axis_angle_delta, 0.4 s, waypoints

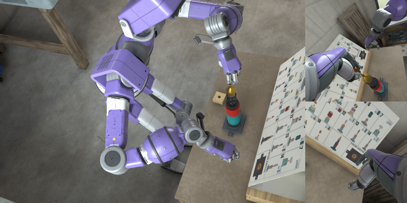R 471 -292 185, 0 0 -100, 100 0 0, 43, tips 15 7 124, 15 86 125, 7 44 75, -10 40 66. L 432 -53 355, 2 -4 -100, -65 76 -4, 8, tips 15 -32 124, 24 -55 125, 7 -56 125, -10 -43 56. Base. Camera 709 -817 1527, -38 42 -82, 91 35 -23

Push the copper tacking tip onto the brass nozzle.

right gripper: 4.3; thumb: -0.1 0.0 0.0; index: 0.0 0.0 0.1; middle: 0.0 0.0 -0.1; ring: 0.0 0.1 -0.1
left position: 0.0 -0.1 -1.5; rotation: 0.80 -0.59 0.00 0.5; gripper: 0.0; thumb: 0.1 -1.2 -0.4; index: -0.1 0.5 -0.2; middle: 0.0 0.7 -0.3; ring: 0.0 0.0 0.0
base: 0.0 0.0 0.0
